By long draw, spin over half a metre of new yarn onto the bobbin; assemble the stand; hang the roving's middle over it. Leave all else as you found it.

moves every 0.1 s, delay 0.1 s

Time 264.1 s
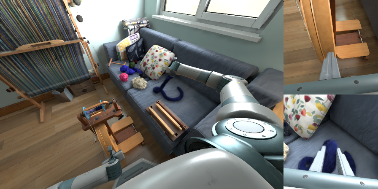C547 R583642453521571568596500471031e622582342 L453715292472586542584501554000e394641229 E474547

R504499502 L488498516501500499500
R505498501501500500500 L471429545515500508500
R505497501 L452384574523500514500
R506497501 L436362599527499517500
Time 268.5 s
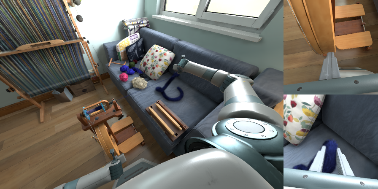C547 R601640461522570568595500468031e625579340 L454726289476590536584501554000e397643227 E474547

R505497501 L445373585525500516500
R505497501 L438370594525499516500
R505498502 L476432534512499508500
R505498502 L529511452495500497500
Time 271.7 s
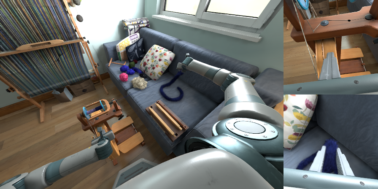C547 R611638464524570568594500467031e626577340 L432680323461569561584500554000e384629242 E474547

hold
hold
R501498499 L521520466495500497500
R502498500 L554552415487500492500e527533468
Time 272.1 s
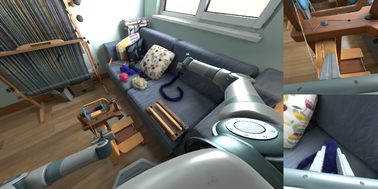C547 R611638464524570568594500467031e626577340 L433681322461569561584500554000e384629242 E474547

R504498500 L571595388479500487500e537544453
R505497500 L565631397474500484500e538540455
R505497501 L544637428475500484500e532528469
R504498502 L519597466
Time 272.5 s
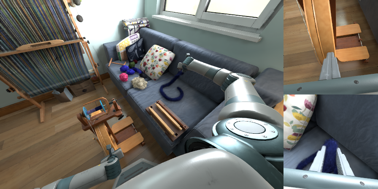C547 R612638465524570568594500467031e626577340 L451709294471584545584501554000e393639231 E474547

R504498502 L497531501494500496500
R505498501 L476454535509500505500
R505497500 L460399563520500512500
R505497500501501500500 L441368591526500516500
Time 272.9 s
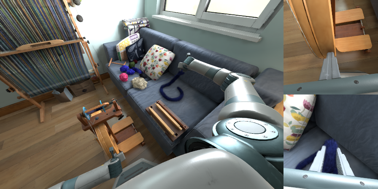C547 R614638466524570568594500467031e625577340 L451719294474588541584501553000e396642229 E474547

R505497501 L443379587524499515500
R505498502 L487446518509499506500
R505498502 L537527440492500495500e519521477
R505496500 L559600406480500487500e533536459
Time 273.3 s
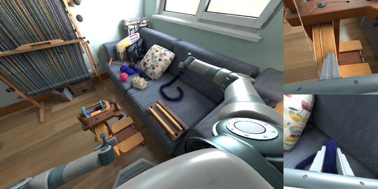C547 R616638466524569568594500466031e626577340 L442691307465576554584500554000e389635236 E474547

R505495499 L552637416476500485500e535533464
R504497500 L527614453480500488500
R504499502 L506561487489500493500
R505499502 L484482523503500501500
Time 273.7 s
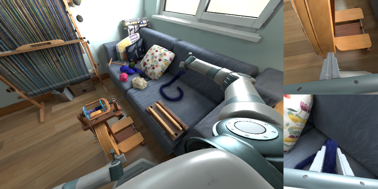C547 R617637467524569568594500466031e626577340 L455725288475589537584501554000e397643228 E474547

R505498501 L468419550516500509500
R505497500 L449378580524500515500
R505497500 L437365598526500516500
R505498501 L467416550516499510500
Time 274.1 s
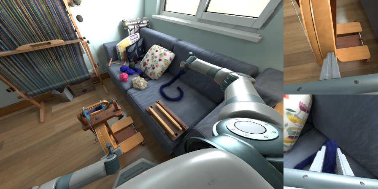C547 R618637468524569568594500466031e625577341 L445702304468581549585500553000e392638232 E474547

R505498502 L520493466499499500500
R505497501 L555575412485500490500e531534462
R506495499501501499500e498497503 L558628407477500485500e537536459
R505497500 L537629438478500486500
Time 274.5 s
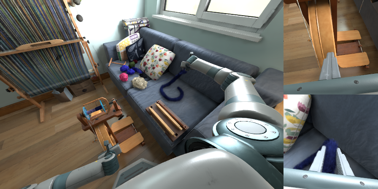C547 R620637468524569568594500466031e625577340 L448700298468581549584500554000e391637234 E474547

R504499501 L515586473
R504499502 L493515508497500498500
R505498501 L474442539512500506500
R505497500 L457392568522500513500
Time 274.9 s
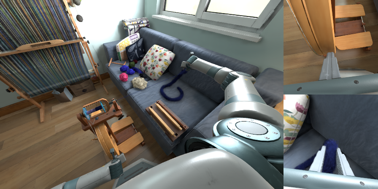C547 R622637469525569568594500465031e625576341 L453724290475590537584501554000e397643228 E474547

R505497500 L439365595527500516500
R505497501 L450390577521499513500
R505498502 L498463500505500503500
R504498501 L544544428488500494500e524525473
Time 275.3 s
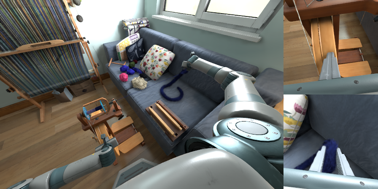C547 R624637469525569568594500465031e625576341 L438687314464574557584500554000e386632238 E474547

R505496499 L560611404478500487500e536537459
R506495499 L549637423476500485500e535531468
R505498501 L524606460482500488500
R504499502 L502547494491500494500
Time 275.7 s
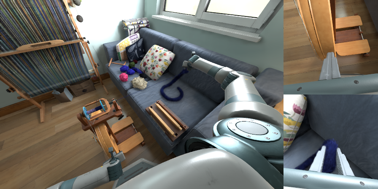C547 R625636470525569568594500465031e625575341 L454719290474588540584501554000e395641229 E474547

R504498501500501500500 L480468528506500503500
R505497501 L464409556518500511500
R505497500 L445372585525500516500
R505497501 L439370594525500516500
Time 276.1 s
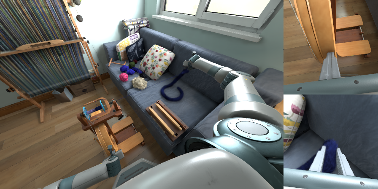C547 R627636470526569568594500465031e625575342 L449711298471585545585500553000e394640230 E474547

R505498501 L476431535512499508500
R505498502 L529511452495500497500e514516483
R505496500 L559589407482500488500e532536460
R506495499 L556635410476500484500e537535461
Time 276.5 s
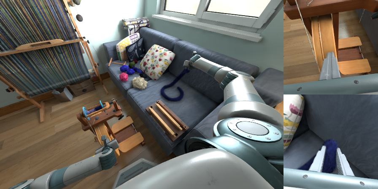C547 R628636471526569568594500465031e624575341 L444693305466578553584500554000e388633237 E474547

R505496500 L533622446479499487500
R504499502 L510574480
R504499502 L489498516500500500500
R505497501 L471429545514501508500
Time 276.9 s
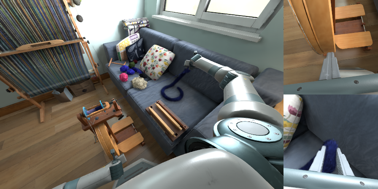C547 R630636472526569568594500465031e624575342 L454727288476590536584501554000e397643228 E474547

R505497500 L453384574524501514500
R505497500 L436363599527500516500
R505498500 L458403564519499511500
R505498501501501500500 L510478482502499501500
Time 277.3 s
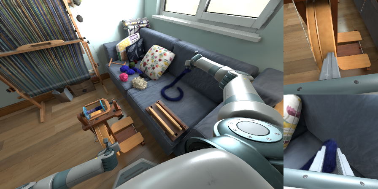C547 R632635472526569568594500465031e623575343 L438689314464574557584500554000e386632239 E474547

R505498501 L550562419486500492500e528531467
R506496499 L560620405477500486500e537538459
R506496499 L543634430476500486500e532528471
R504498501 L519596466483500489500e517514488
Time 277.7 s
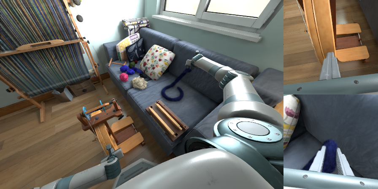C547 R633635473526568568593500464031e623575343 L451710294471585545584501554000e392639232 E474547

R503499502 L498531501494500496500e501500503
R504498501 L477454534509500505500e483486515
R505497500 L460399562520500512500
R505497500 L442368590526500516500
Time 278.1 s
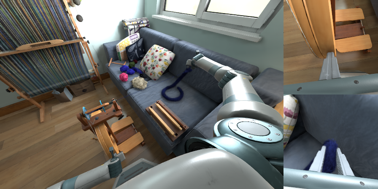C547 R635635473526568568593500464031e623575343 L451719294474588541584501554000e396641229 E474547

R505497500 L444379586523499514500
R504498501 L489447517509499505500
R505498501 L537527439492500495500
R505496500 L560600405480500488500
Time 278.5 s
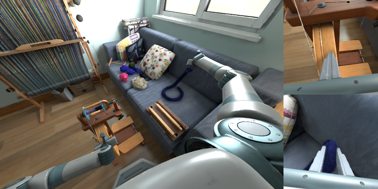C547 R637635473526568568593500464031e623575343 L440688312464575556584500554000e386631239 E474547

R505495499 L553638416475500485500e536534463
R504497501 L528615453480500488500e523519483
R504499502 L506561487489500492500
R505498501500501499500 L484482522504500501500
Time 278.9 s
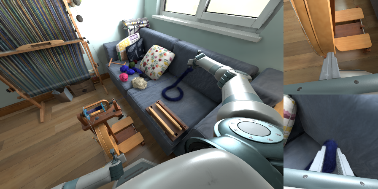C547 R638634474526568568593500464031e622575344 L455725288475590537584501554000e397642228 E474547

R505497500 L468418550517500509500
L449377580525500515500
R500498498 L434362602527500517500
L438390594522499514500
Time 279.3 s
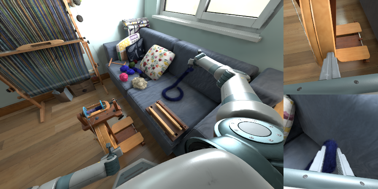C547 R639634475527568568593500463031e621575345 L445702303469581550585500553000e391638233 E474547

L460434560
hold
hold
hold
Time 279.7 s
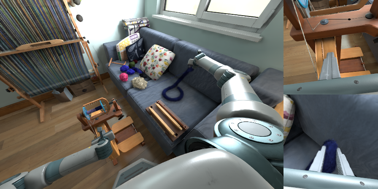C547 R639634474527568568593499463031e621575344 L433680323461569561584500554000e383628243 E474547

hold
hold
hold
hold
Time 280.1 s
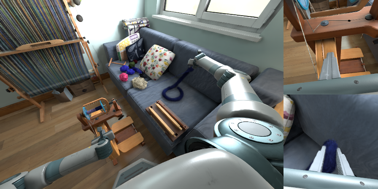C547 R639634474527568568593500463031e621575344 L432680323461569561584500554000e383628243 E474547

hold
R499498498 L505505490499500500500
R493499497 L534532446492500495500e516520482
R485500494500499500500 L563568400484500490500
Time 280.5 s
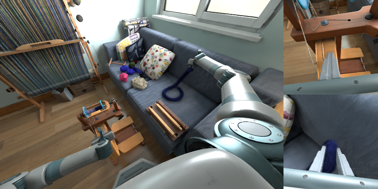C547 R639634474527568568593500463031e621575344 L433680322461569561584500554000e384628243 E474547

R478501491 L571611388477500485500
R475501490 L559641406474500483500
R472502489500499501500 L533624445478500486500
R469504490499498501500 L510574480
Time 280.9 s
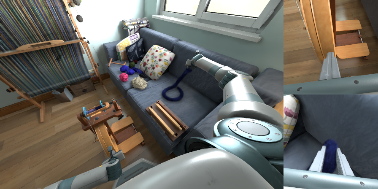C547 R632635472527568568593500464031e623576343 L454720290474588540584501554000e396642228 E474547

R468503489 L487497516500500500500
R467502487 L470429545514500508500
R467502487500499500500 L452383575523500514500
R467503486499499500500 L436363600527500517500e461457548
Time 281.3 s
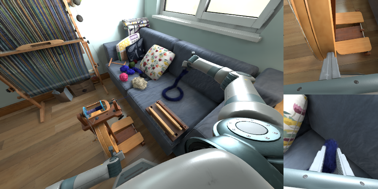C547 R623637469525569568594500465031e625576341 L450715296472586543584500554000e395641230 E474547

R467503487499498500500 L458400564519499512500e475470536
R467503488 L510477482502500501500
R468503487 L551560418486500491500
R471500487500499500500 L559620406477500486500
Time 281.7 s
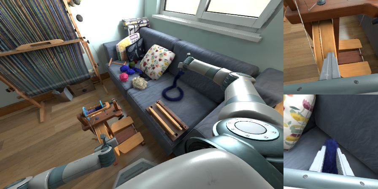C547 R613638465524569568594500467031e626577340 L442690308465576555584500554000e387632239 E474547

R472501487500499501500 L543635430477500486500
R471504488 L519596467483500490500
R469505488499498500500 L498531501494500496500
R468503487 L477454535509500505500
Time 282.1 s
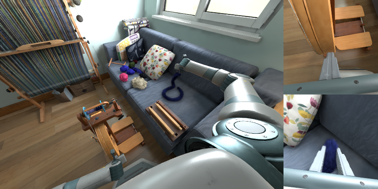C547 R603639462523570568595500468031e625578340 L455726288476590536584501554000e397643228 E474547

R468502486499498500500 L460399562520500512500
R468502486 L441368590526500516500e462461542
R468503486 L444379586523499514500e466461544
R468503486500499500500 L488447517509499505500e491489515
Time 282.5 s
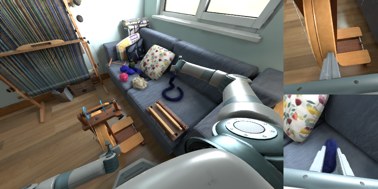C547 R593640458522570568595500469031e624579341 L442698308466578552584500554000e391637235 E474547

R468504486500498500500 L538526439492500495500
R471502485 L560599405480500488500
R472501486 L553637416475500485500
R472502487499499500500 L528615453480500487500
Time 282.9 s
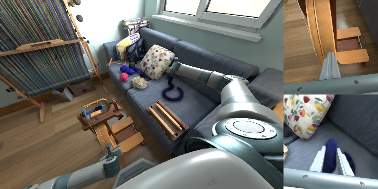C547 R584642453521570568596500471031e622581342 L450705296470583547584501554000e391637234 E474547

R470504487 L506562487489500492500
R469503486499499500500 L484483522504500501500
R469502485499498500500 L467418550517500510500
R471502485 L449377580525500515500
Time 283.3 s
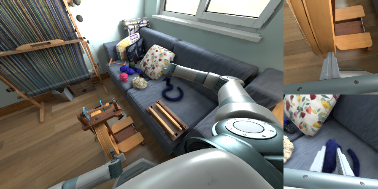C547 R574643449520571568596500472031e620583343 L452722292475589539584500554000e396642229 E474547

R474503486 L434362602527500517500e460454550
R480502490 L440389593522499513500
L461433559
L484471524506500504500
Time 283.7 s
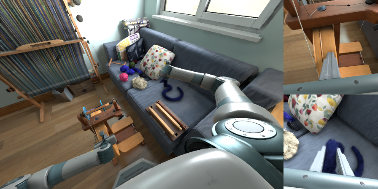C547 R567645445519571567596499473031e617585344 L435684320462571559584500554000e385630241 E474547

hold
hold
hold
hold
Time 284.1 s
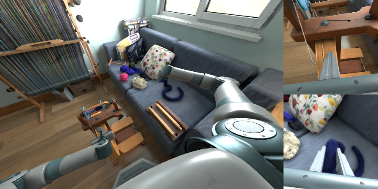C547 R566644445519571567596500473031e617585344 L433680323461569561584500554000e383627244 E474547

hold
L499499500
hold
hold
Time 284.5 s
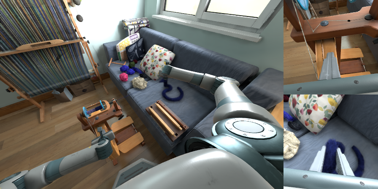C547 R566644445519571567596500473031e617585344 L432680323461568562584500554000e383627244 E474547

L499500499
hold
hold
hold
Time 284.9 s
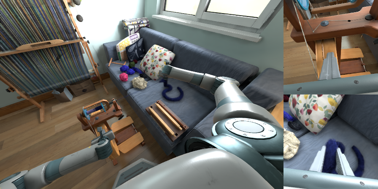C547 R566644445519571567596500473031e617585344 L432680323461568562584500554000e383627244 E474547

R498501500 L503500495499500500500
R496504502500499500500 L506500489499500499500
R493510505 L513502479497500498500
R490515508500498501500 L518504470497500498500
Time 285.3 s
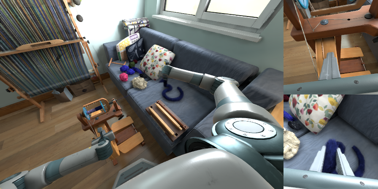C547 R565645446519571567596499473031e616586344 L433680322461569561584500554000e383627244 E474547

R486521511499497501500 L524509461495500497500
R483525514499496500500 L528513455495500497500
R480529516499496500500 L530518452495500497500
R479531518499496500500 L530522452495500497500
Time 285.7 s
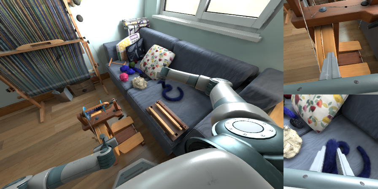C547 R561653450516572567597500476031e612589346 L441683310464573557584500554000e386631240 E474547

R479533518499496500500 L529525454494501496500
R479533518499496500500 L526525458494502496500
R478532516499496500500 L523523467493505494500
R476531513499496501500 L519520477492509493529
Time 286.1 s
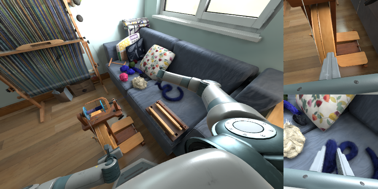C547 R555664456514573566598499481031e602594349 L450691296467578553585500552000e391637234 E474547

R472529507 L513514489491514490500
R468527501499497501500 L508508498490518489500
R462524492 L505500503489520487500
R458522485 L504493505489522487500
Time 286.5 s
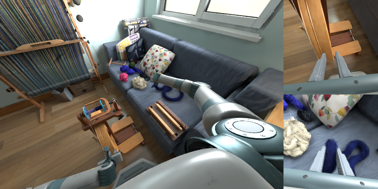C547 R546673458510575566599500484031e592599351 L454695292483586549592496539029e388635231 E474547

R454520479499499500500 L505484505488522486500
R452519475e470513501 L505476504488522486500
R450517473499500500500e469513500 L506468502488522486500
R449517472499500500500 L506461501489522486500
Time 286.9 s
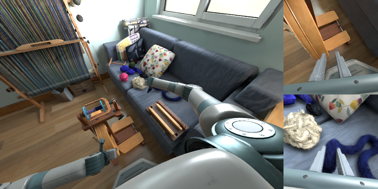C547 R531680452510575565599500485031e584604351 L456691294506592538597486518029e375623235 E474547

R450518472 L506454499489522486500
R452518473499500500500 L506448499489522486500
R457520476 L506442497489521487500
R464521479499500500500 L505440497490520488500
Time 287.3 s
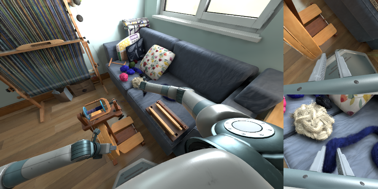C547 R516687444510576564599500485031e574609350 L458677294528593523596472496029e365607241 E474547

R471523483 L505443496491518489500
R478524487 L505449496492515491500
R484526490 L504460496494511493500
R488527492 L503471497495508495500
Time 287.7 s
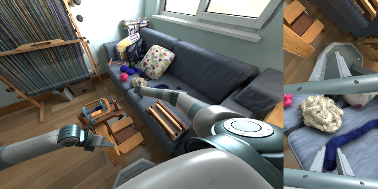C547 R506694439510576564599500485031e565613348 L460660293541591508590461482029e359591246 E474547

R493525494 L502483498
R495523495 L501492499
R497518496
R498514496
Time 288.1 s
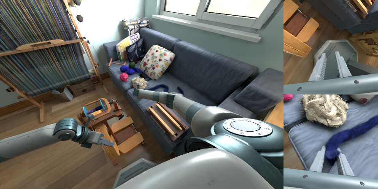C547 R503701438510576564599500485032e559616346 L460654293545589503588457478029e357586248 E474547

hold
R500507497500500501539
hold
R501500500
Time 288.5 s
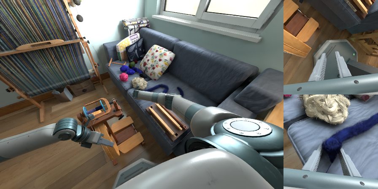C547 R503704436510576564599500485071e557618345 L460654292545589502588457478029e357586248 E474547

hold
R501497499
R500492498
R500484497
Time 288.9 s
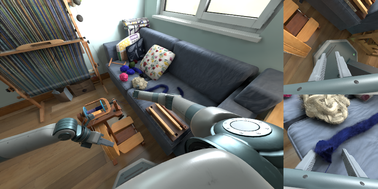C547 R503704436510576564599500485070e558618345 L460654292545589502588457478029e357586248 E474547

R499469495
R499455494
R497439497501500501500
R495427503503501501500
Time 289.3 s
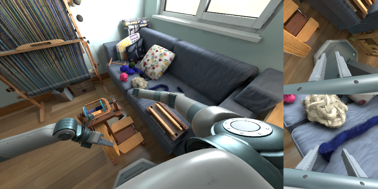C547 R502692435509576564599500485070e564614347 L460654292545589502588457478029e357586248 E474547

R492418513505501502500
R490414522507501503500
R489412532510501505500
R489412539511502506500
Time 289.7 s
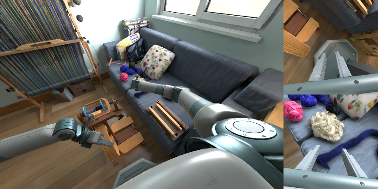C547 R500669439508573568599504484070e568608351 L460654292545589502588457478029e357586248 E474547

R489412542512502506500
R491411543513502506500
R492409540513502506500
R494408538513502506500
